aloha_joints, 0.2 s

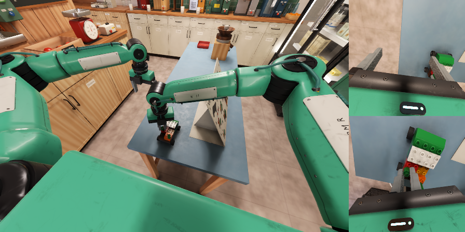R joints 99 -8 -105 93 -81 73 -108, 427 180 91, 0 0 -100, 44 -90 0, 14. L joints 98 58 -94 106 95 -92 45, 561 319 175, -1 1 -100, -5 -100 -1, 110. Torso joints 566. Base. Head 17 50. Camera 128 25 572, 61 19 -77, 30 -95 0
[1.714, 1.013, -1.648, 1.857, 1.653, -1.599, 0.787, 1.00, 1.734, -0.138, -1.835, 1.631, -1.420, 1.279, -1.877, 0.13, 0.566, 0.000, 0.000, 0.000, 0.302, 0.868]

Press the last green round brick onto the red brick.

[1.715, 1.013, -1.648, 1.857, 1.653, -1.600, 0.787, 1.00, 1.730, -0.139, -1.838, 1.630, -1.421, 1.276, -1.880, 0.00, 0.565, 0.000, 0.000, 0.000, 0.301, 0.868]
